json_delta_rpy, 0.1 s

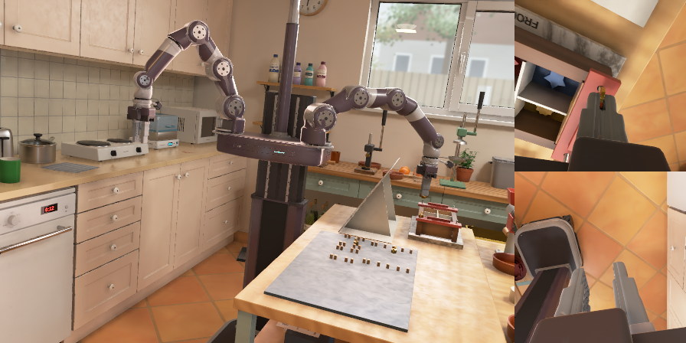R 319 -433 262, 0 0 -100, 0 -100 0, 27. L -253 607 135, 0 -1 -100, -97 -24 0, 3. Base. Camera 1740 576 486, -92 -34 -18, -36 93 10

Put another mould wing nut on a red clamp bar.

{"left": {"position": {"x": 0.0, "y": 0.0, "z": -2.1}, "grip": 0.00}}
